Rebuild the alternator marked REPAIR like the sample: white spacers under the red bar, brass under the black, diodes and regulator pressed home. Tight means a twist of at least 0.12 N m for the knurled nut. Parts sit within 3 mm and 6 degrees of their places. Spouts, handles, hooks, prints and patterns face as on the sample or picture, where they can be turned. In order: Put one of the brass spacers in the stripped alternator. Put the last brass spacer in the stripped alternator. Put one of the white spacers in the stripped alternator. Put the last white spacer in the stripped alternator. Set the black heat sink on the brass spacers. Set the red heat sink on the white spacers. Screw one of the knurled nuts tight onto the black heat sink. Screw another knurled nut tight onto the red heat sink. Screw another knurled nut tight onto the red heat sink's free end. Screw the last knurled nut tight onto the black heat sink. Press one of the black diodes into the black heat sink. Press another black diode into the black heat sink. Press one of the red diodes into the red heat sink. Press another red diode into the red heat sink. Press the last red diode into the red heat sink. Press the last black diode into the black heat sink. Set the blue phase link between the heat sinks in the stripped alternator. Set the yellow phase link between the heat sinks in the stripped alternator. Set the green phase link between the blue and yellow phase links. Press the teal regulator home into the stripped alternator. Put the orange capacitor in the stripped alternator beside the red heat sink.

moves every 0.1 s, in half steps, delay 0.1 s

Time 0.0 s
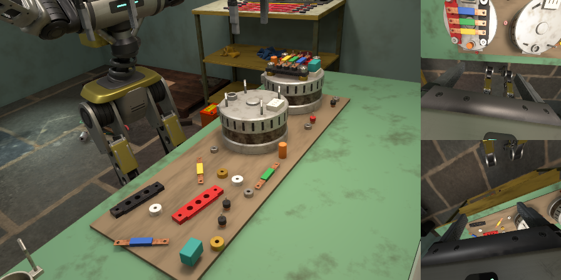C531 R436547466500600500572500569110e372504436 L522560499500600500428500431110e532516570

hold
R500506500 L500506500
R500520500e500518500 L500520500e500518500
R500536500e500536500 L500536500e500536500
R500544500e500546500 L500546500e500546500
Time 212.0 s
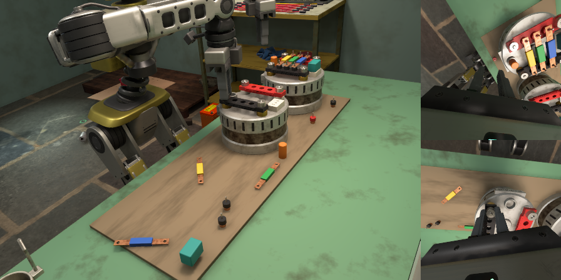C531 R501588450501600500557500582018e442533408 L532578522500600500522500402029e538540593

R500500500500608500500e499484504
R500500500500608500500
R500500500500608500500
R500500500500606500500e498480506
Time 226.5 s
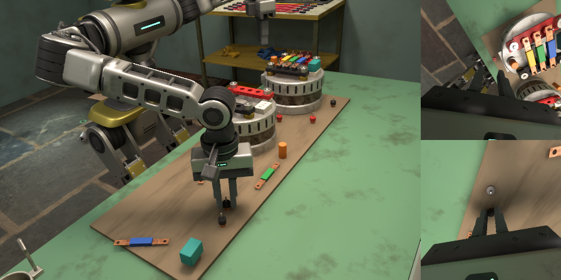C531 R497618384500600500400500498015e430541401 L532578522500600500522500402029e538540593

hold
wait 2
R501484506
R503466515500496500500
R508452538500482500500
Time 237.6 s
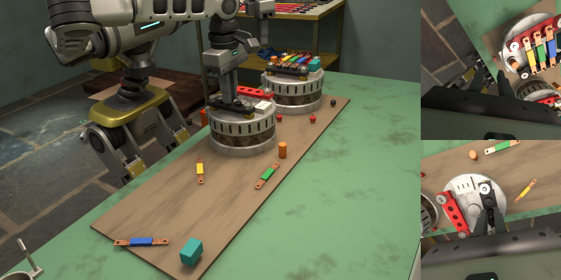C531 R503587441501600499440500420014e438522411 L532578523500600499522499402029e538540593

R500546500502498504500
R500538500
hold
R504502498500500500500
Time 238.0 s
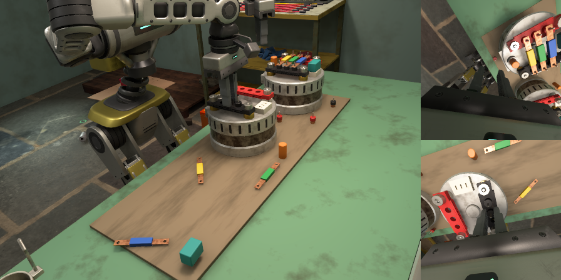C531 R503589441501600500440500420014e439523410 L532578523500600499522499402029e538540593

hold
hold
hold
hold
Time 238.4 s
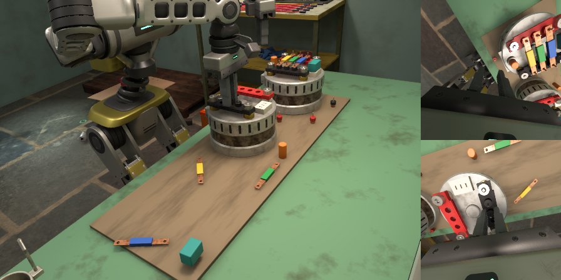C531 R503589441500600500440500420014e439523410 L532578522500600499522499402029e538540593

hold
R501494498
R501486498
R503478500
R503476500500500500500
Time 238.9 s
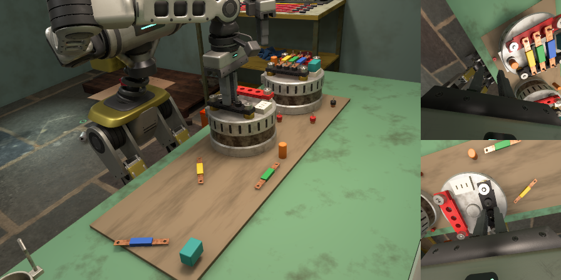C531 R503587441501600500440500420014e438522411 L532578522500600500522500402029e538540593

hold
hold
hold
hold
R499508502
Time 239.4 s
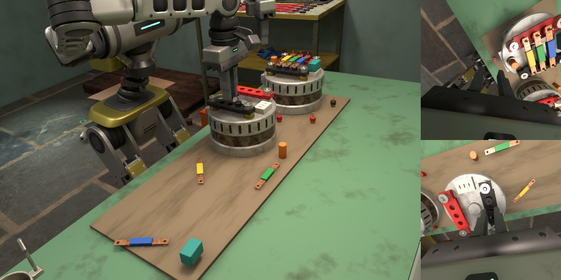C531 R503585441500600500440500420014e438522411 L532578522500600500522500402029e538540593

R497516500
R497520500
R500518500
R500520500502500501500
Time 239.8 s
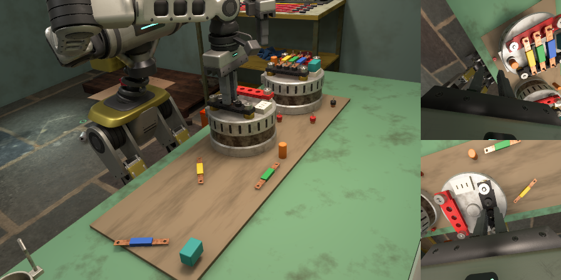C531 R503588441500600500440500420014e438523410 L532578522500600500522500402029e538540593

R500526500
R500530500
R499538502502500504500
hold
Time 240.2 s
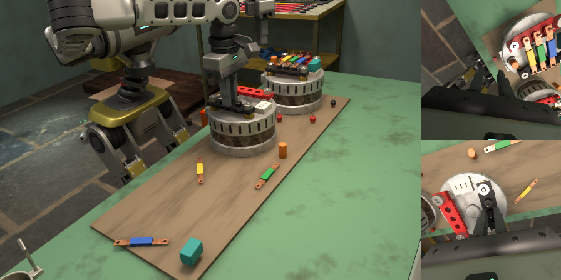C531 R503589441500600500440500420014e439524410 L532578523500600499522499402029e538540593

R504502498500500500500
hold
hold
hold
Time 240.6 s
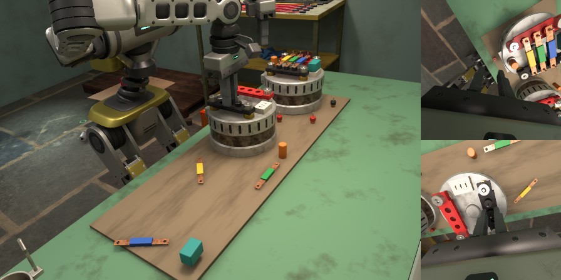C531 R503589441500600500440500420014e439524410 L532578523500600499522499402029e538540593

hold
hold
R501494498
R501486498
R503478500
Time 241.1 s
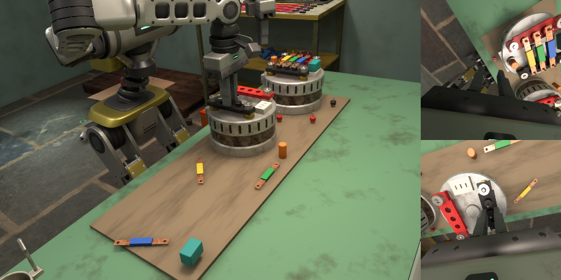C531 R503588441500600500441500420014e439523410 L532578522500600500522500402029e538540593

R503478500
R501488498
hold
R500500500
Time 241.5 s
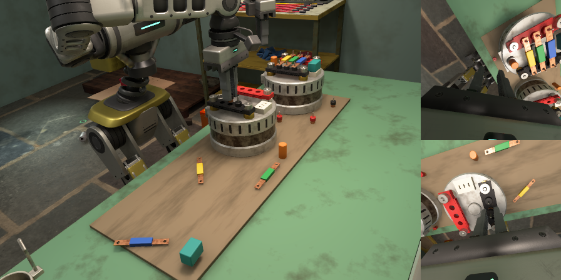C531 R503585441500600500440500420014e438522411 L532578522500600500522500402029e538540593

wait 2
R499508502
R499514502
R499518502
R500518500
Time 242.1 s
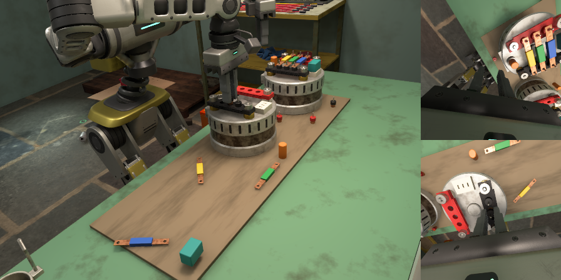C531 R503587441500600500440500420014e438523410 L532578522500600500522500402029e538540593

R500526500
R499536502500500503500
R499544502502500504500
R499552502
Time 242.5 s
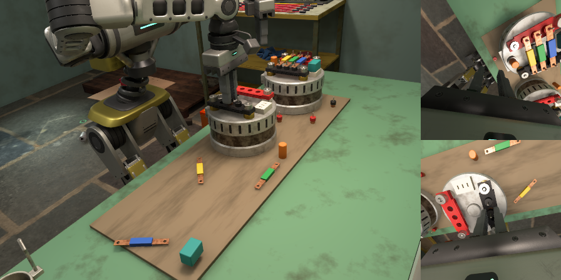C531 R503589441500600500440500420015e439524410 L532578523500600499522499402029e538540593

hold
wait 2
R500526500
R502516501
R502508501502500501500
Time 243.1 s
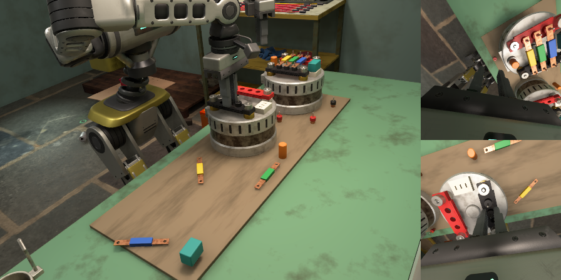C531 R503589441500600500440500420014e439524410 L532578523500600499522499402029e538540593

R502500501
R502498501
hold
hold
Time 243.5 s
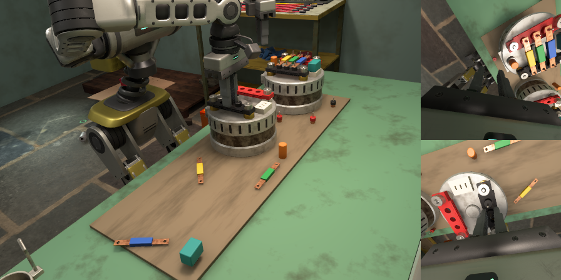C531 R503589441499600500440500420014e439524410 L532578522500600500522500402029e538540593

R502498501500500497510 L499490494
R502496501500500497507 L501480486500498500500
R498482499500500500500 L505488463501486498500
R494468495 L506504435503472497500
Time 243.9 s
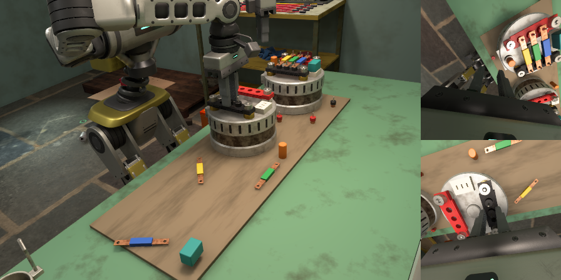C531 R503586441500600500440500420021e438523410 L533575517501600500529500404029e540538588

R483462486 L509518414503462497500
R468464476 L511524405502456494500
R445476463 L511526405502456494500
R428484449500500500504e418496471 L508530408502458494500e508488408
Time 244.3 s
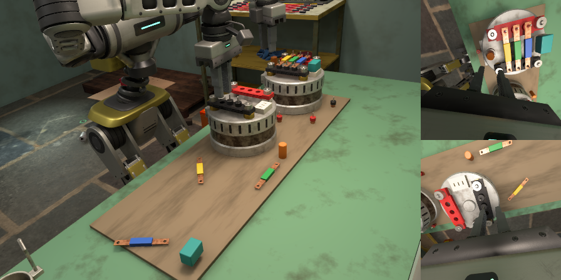C531 R494580435500600500440500420021e430521407 L535580497503600503557501418029e545535568

R418490443 L507542415501458496500
R416492442500500500505 L508554424501458496500
R416494442 L507568431504456495500
R418492443 L508576434504456495500
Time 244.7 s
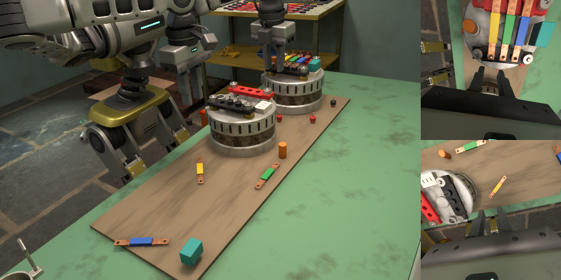C531 R478578423501600500440501420026e409524401 L537591482505600507578501437029e545537550

R417490440 L506584445504456495500
R419492441500500503503 L506584458503458497500
R421494445e419532504 L504568473501472498500
R430496450e428528509 L501546486501488498500
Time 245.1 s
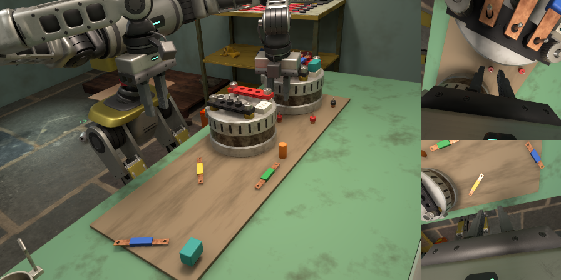C531 R461576411500600501440501420029e390531401 L538607472504599511592501462029e543544538

R451504465 L499522494
R471510482
R488510493
R497504497
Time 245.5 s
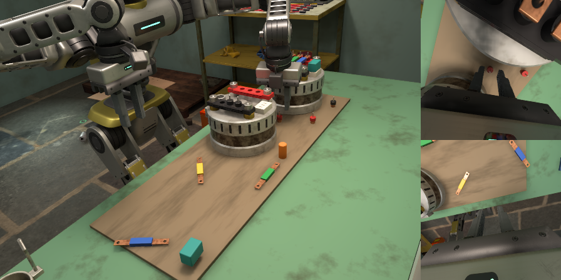C531 R453578406500600500440500420029e382535402 L538610472504599512593500463029e543546536

hold
hold
R500500500 L500516503
L500532503497500500500
L500538503
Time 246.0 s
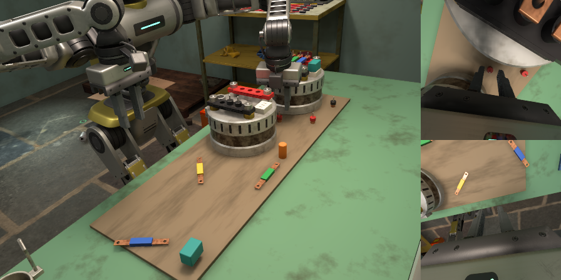C531 R453578405500600500440500420029e382535402 L538613472504599511593500463029e543547537

L502530501
L500518500
hold
hold
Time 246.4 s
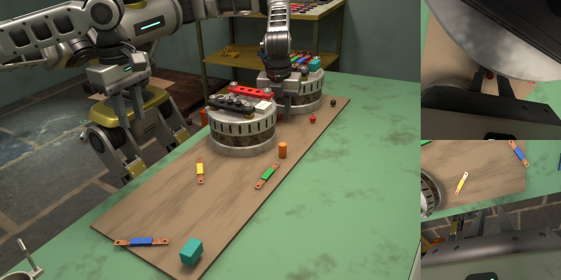C531 R453578405500600500440500420029e382535402 L538618472504599510593500463029e544550537

L500500500500500500471
hold
hold
hold
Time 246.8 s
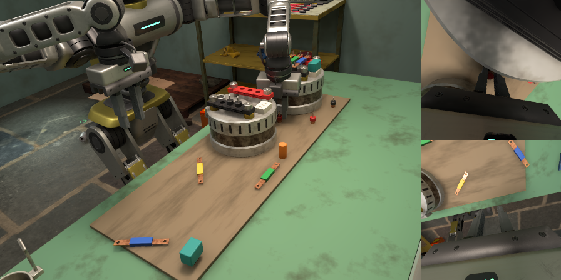C531 R453578405500600500440500420029e382535402 L538618472504599510593500463014e544550537

hold
hold
L500482500
L496460499500494500500
L487436494500470500500e495460493
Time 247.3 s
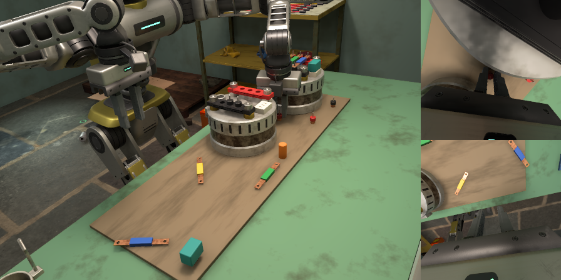C531 R453578405500600500440500420029e382535402 L537614472504599510594500465014e544548537

L479420491500444500500e492452488
L473410486500428500500e490456487
L467412483500422500500
L458416479500420500500
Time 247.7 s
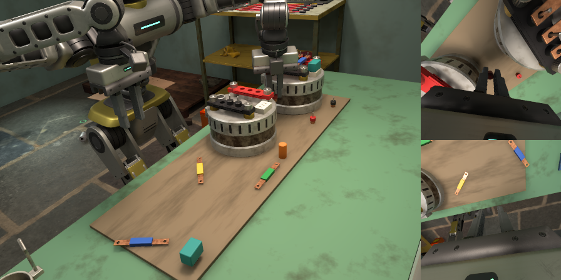C531 R453578405500600500440500420029e382535402 L531593469498599511598500520014e542538535

L449424474502420501500
L440446469502424501500
L437470466500432500500
L450494472500454500500
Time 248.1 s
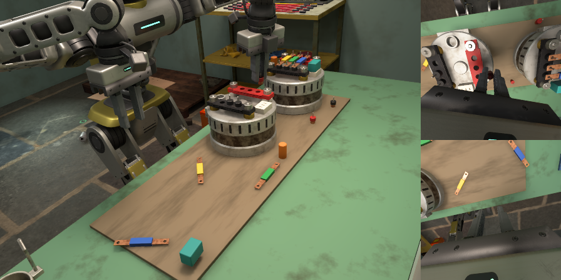C531 R453578405500600500440500420029e382535402 L520583463493599509577500564014e537531529

L470508483500476500500
L485510493500490500500
hold
hold
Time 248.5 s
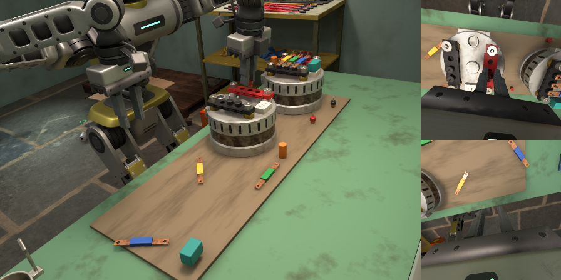C531 R453578405500600500440500420029e382535402 L515584461492599508569499572014e536531526

hold
L500510500
L500518500499500502500
L501518498
L503516500
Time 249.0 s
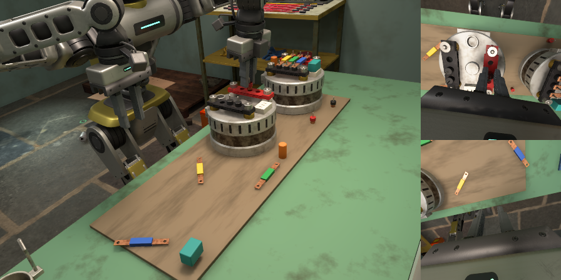C531 R453578405500600500440500420029e382535402 L515587460491599508569500572014e537533526

L502518501502502501500
L502518501
L500520503503500500500
L500526503
